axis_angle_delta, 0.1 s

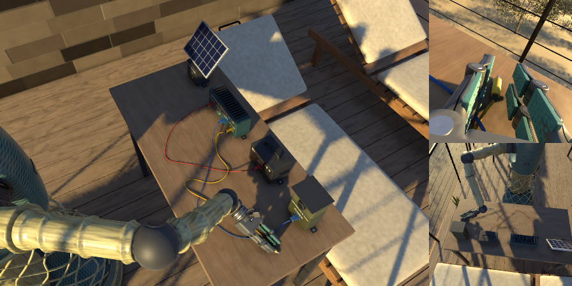R 828 -618 34, 32 -88 -35, -94 -34 0, 28. Base. Camera 411 -889 1277, 31 50 -81, 86 -51 1

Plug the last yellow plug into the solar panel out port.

position: -0.1 0.0 -0.2; rotation: -0.75 -0.54 0.39 0.3
base: 0.0 0.0 0.0
